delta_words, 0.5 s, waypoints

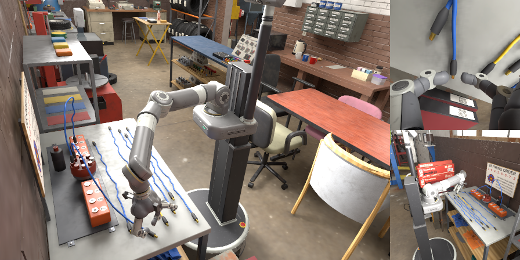R -112 867 713, 15 99 -1, 52 -7 85, 21, tips 0 -23 158, 30 125 156, 0 21 160, -30 125 156. Base. Camera 904, 4 50 87, 100 -7 0

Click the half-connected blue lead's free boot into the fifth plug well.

R left 3 down 30 tipaway 0 close 1t500501500i500500500m500500500r500500500 B500500500
